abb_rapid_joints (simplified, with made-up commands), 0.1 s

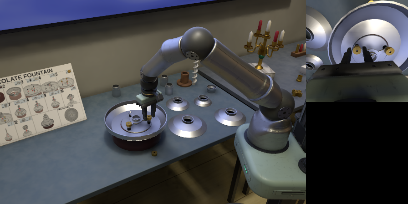R joints -9 49 -47 106 49 48 169, 497 -221 118, 0 0 -100, 79 61 0, 34. Torso joints 505. Base. Camera 476 828 874, 0 -84 -54, -100 -1 1
MoveAbsJ [-8.9,49.2,-47.2,105.7,48.8,48.0,168.6], v10, fine, tool0;
g_MoveTo 34.4;
Set_torso [504.7];
Set_base [0.0,0.0,0.0];

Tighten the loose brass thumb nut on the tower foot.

MoveAbsJ [-9.1,49.0,-47.4,105.7,48.6,48.2,168.8], v20, fine, tool0;
g_MoveTo 38.2;
Set_base [-0.1,0.0,0.0];
